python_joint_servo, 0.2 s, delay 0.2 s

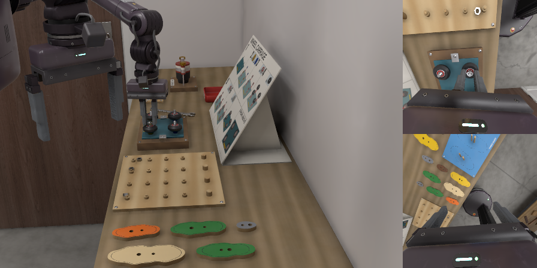R joints 157 54 -139 128 -78 32 -161, 373 -261 312, 0 0 -100, -74 -68 0, 110. L joints 97 78 -121 113 -67 -8 -150, 369 369 65, 0 0 -100, -100 5 0, 19. Torso joints 829. Base. Camera 589 -914 571, -5 92 -39, 100 4 -2
right.servo_j([2.737, 0.949, -2.431, 2.237, -1.356, 0.565, -2.816])
right.gripper.move(0.110)
left.servo_j([1.693, 1.366, -2.108, 1.973, -1.175, -0.135, -2.619])
left.gripper.move(0.019)
torso.move(0.829)
base.move(0.000, 0.000, 0.000)

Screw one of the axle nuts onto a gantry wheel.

right.servo_j([2.741, 0.946, -2.435, 2.237, -1.353, 0.567, -2.815])
left.servo_j([1.678, 1.374, -2.093, 1.982, -1.172, -0.147, -1.820])
